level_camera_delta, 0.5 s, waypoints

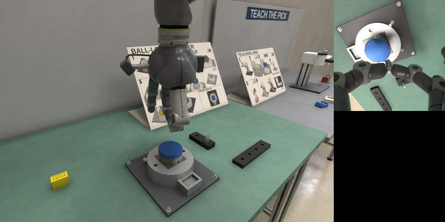R 11 208 378, -1 100 5, -24 -5 97, 6, tips 0 -17 157, 30 96 176, 0 13 159, -30 95 176. Base. Camera 337, 0 43 91, 100 -1 0

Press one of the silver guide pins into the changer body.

R463547451499454500494t500515492i500500500m500476485r500500500 B500500500
